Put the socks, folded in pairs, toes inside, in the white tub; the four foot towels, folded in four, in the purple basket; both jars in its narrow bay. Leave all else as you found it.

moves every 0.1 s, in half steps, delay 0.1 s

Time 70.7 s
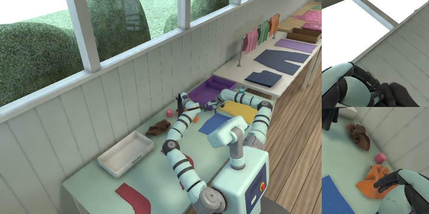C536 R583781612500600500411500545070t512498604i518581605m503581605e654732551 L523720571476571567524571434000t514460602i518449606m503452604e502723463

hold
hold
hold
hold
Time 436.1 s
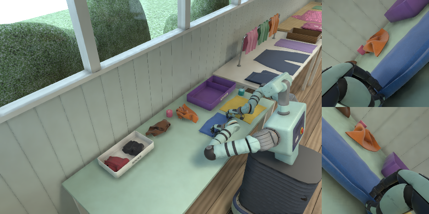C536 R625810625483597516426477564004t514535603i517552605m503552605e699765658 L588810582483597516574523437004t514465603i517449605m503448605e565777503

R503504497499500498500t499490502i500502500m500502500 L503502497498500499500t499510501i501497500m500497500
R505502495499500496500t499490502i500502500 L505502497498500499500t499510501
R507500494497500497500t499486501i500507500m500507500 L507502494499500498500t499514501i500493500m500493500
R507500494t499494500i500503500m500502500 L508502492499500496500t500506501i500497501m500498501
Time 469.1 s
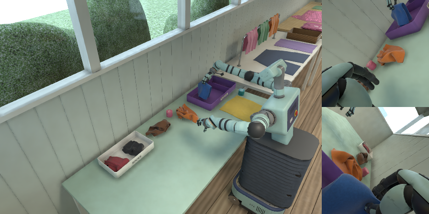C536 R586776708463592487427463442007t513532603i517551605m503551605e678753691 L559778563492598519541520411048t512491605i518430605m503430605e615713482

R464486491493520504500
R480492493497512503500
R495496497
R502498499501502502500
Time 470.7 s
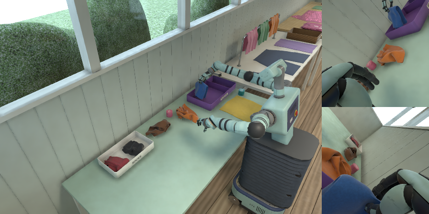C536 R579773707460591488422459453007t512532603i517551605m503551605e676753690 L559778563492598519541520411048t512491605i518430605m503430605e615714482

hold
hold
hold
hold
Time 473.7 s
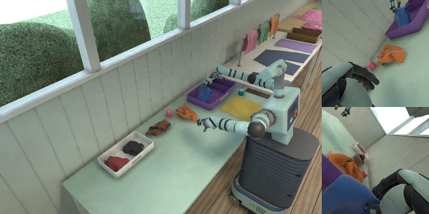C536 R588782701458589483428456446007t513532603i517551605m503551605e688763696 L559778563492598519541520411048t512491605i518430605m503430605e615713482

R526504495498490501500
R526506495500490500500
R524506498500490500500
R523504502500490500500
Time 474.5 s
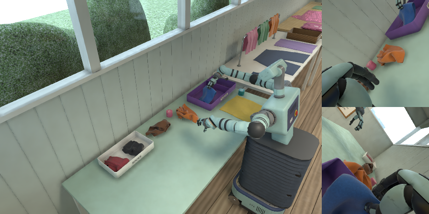C536 R597785701461589477436456437007t514532603i517551605m503551605e692765697 L559778563492598519541520411048t512491605i518430605m503430605e615713482

R522504513499492498500
R521504515498492499500e490502494
R519504516498492499500e486502493
R519506516499494498500e488498495
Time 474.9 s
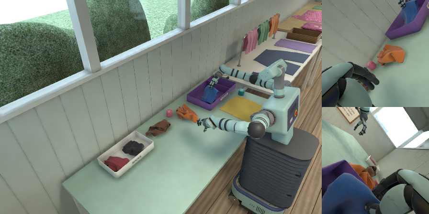C536 R602786704464589473440456434007t514532603i517551605m503551605e692765697 L559778563492598519541520411048t512491605i518430605m503430605e615713482

R513504509499496498500e491498496
hold
hold
R502498499
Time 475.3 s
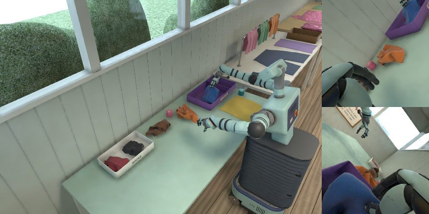C536 R605787706466589471442456432006t514532603i517551605m503551605e690765696 L559778563492598519541520411048t512491605i518430605m503430605e615713482

hold
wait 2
R500484500503500497500
R498468501507500494500e487484497
R501464502507500494500
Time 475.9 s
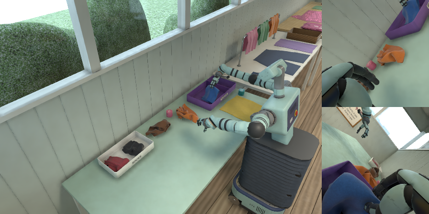C536 R605785707467590472441457432006t514532603i517551605m503551605e690764697 L559778563492598519541520411048t512491605i518430605m503430605e615713482

R501466502507500494500
R501468502507500494500
R502474501507500494500
R503478503507500496500
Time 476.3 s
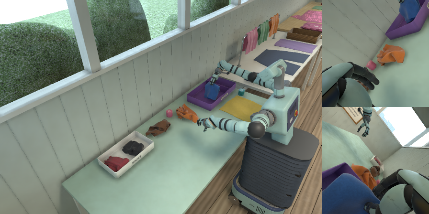C536 R604778707471593477439464429007t514532603i517551605m503551605e688759696 L559778563492598519541520411048t512491605i518430605m503430605e615714482

R503480503507500496500
R504484501505504495500
R506488500505508495500
R509490504505512495500
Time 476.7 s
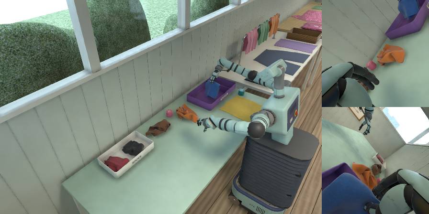C536 R605774708475595482437470429007t514532603i517551605m503551605e687755697 L559778563492598519541520411048t512491605i518430605m503430605e615714482

R510490506502518493500
R512490505502524493500
R512492505502528493500
R512492505500530494500
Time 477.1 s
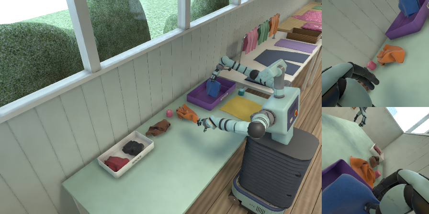C536 R606772710478597488426475437007t514531603i517551604m503551605e693755699 L559778563492598519541520411048t512491605i518430605m503430605e615714482

R514492505498534494500
R514494507498536494500
R514494507498536494500
R514496505500536492500
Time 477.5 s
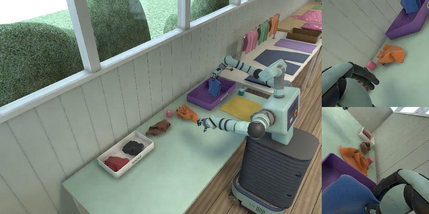C536 R609770711481598493411480458007t513531603i517551604m503551605e701755703 L559778563492598519541520411048t512491605i518430605m503430605e615714482

R513496503498536494500i500490497
R511496503498534494500
R511498503500532494500t503516494
R511498503500530494500
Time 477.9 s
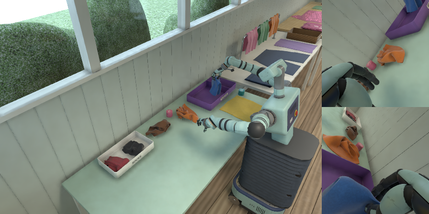C536 R611769713485599498402484485007t512531603i517550605m503551605e708752704 L559778563492598519541520411048t512491605i518430605m503430605e615714482

R511500503500530494500i500490497m500493498
R509500502499530496500i500490496
R509500502499528496500
R511500501500528494500t504518493m501493497
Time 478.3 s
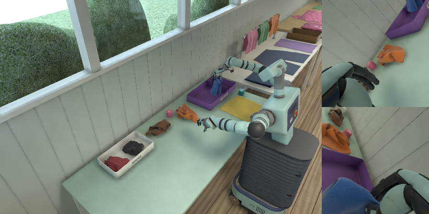C536 R613769714489599501401489508007t511530604i517549605m503551605e711749705 L559778563492598519541520411048t512491605i518430605m503430605e615714482

R511502501500528494500
R511502501498528494500
R510502499498528494500
R510504499499528496500
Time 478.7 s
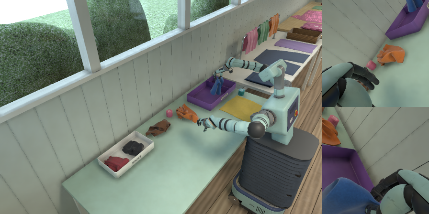C536 R615770714493600502404492527007t510530604i518548604m504551605e712746705 L559778563492598519541520411048t512491605i518430605m503430605e615714482

R510504499497530497500
R510506499497530495500
R510508499498528494500
R510506499499528496500
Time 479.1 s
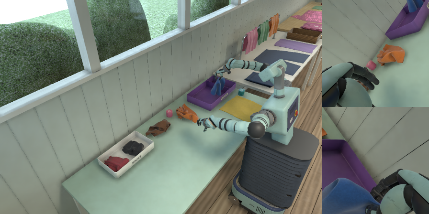C536 R618771714497600501414497551007t510530604i518548604m504551605e712744705 L559778563492598519541520411048t512491605i518430605m503430605e615714482

R508506500497526497500
R506504498498516499500
hold
hold
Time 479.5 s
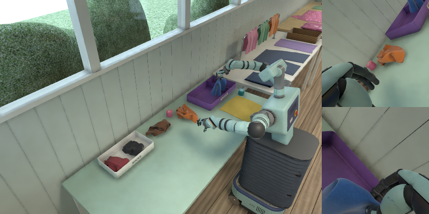C536 R619772714500600500423500564007t509530604i518548604m504551605e710742705 L559778563492598519541520411048t512491605i518430605m503430605e615714482

hold
hold
hold
R502500499
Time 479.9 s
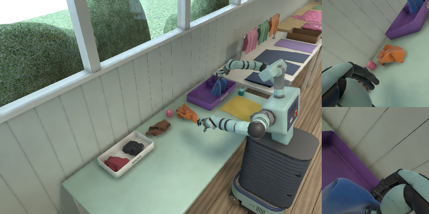C536 R619772714500600500424500565007t509530604i518548604m504551605e710742705 L559778563492598519541520411048t512491605i518430605m503430605e615714482

hold
hold
hold
R509512494497502495500
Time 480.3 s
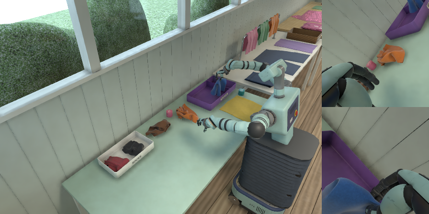C536 R619772714500600500424500565007t509530604i518548604m504551605e710742705 L559778563492598519541520411048t512491605i518430605m503430605e615714482

R513524488494502491500
R512524491494500493500
R507522494495500495500
R500518500
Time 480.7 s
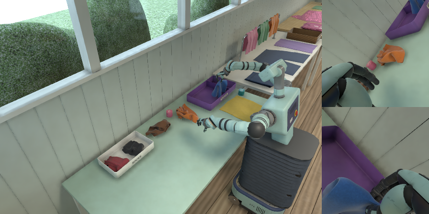C536 R621776713504600497424505565007t509530604i518548604m504550605e711743705 L559778563492598519541520411048t512491605i518430605m503430605e615714482

R495516505
R492514508
R488512511
R485512514
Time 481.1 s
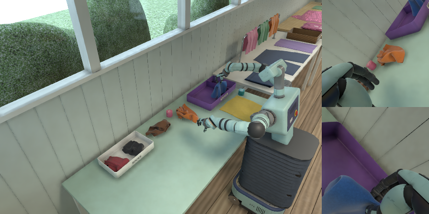C536 R620780714505600495425507565007t509530604i518548604m504550605e709745705 L559778563492598519541520411048t512491605i518430605m503430605e615714482

R483512515
R483512515
R485510512502500501500
R485510514
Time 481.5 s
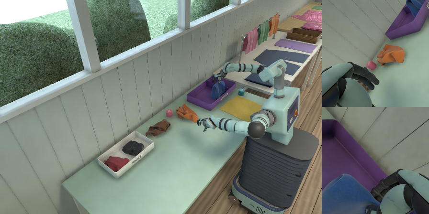C536 R616783717505600495425508565007t509530604i518548604m504550605e705747704 L559778563492598519541520411048t512491605i518430605m503430605e615714482

R483510515502500501500
R484510517503500503500
R481510515
R481510515503500503500
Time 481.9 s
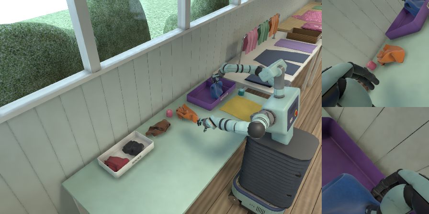C536 R612785721504600496424506565007t509530604i518548604m504550605e702749703 L559778563492598519541520411048t512491605i518430605m503430605e615714482

R483510515503500503500
R484512517503500503500
R483514515503500503500e484504494
R483516515503500503500
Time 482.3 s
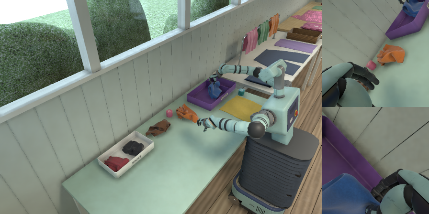C536 R608787724503600498424504565007t509530604i518548604m504551605e698751702 L559778563492598519541520411048t512491605i518430605m503430605e615714482

R483516515503500503500
R485518514503502505500
R485518514505502505500
R483520515505500505500
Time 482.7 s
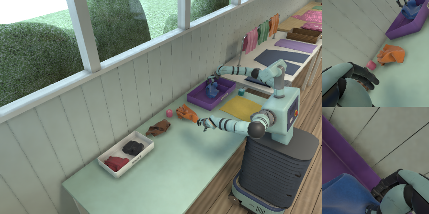C536 R603792728500600500424500565007t509530604i518548604m504551605e694753700 L559778563492598519541520411048t512491605i518430605m503430605e615714482

R485518514
R492510508503500503500
hold
hold
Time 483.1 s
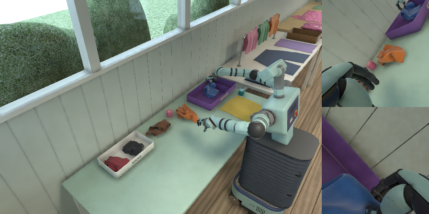C536 R600795731498600502424497565007t509530604i518548604m504551605e691755699 L559778563492598519541520411048t512491605i518430605m503430605e615714482

hold
hold
R495508505501500502500
R490516509503500503500
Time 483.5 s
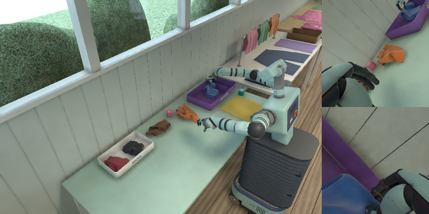C536 R599795731497600503424496565007t509530604i518548604m504551606e691755699 L559778563492598519541520411048t512491605i518430605m503430605e615714482

R490518509505500505500
R490518509505500505500
R491518506503500505500
R494516508503500505500
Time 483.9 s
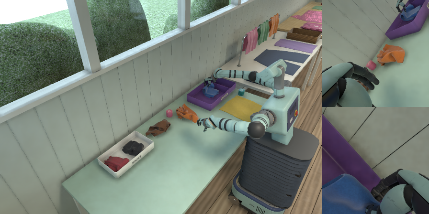C536 R596800734494600505424492565007t509530604i518548604m504551606e689757697 L559778563492598519541520411048t512491605i518430605m503430605e615714482

R494516508505500505500
R495516505506500507500
R497516503504500507500
R497516503503500505500
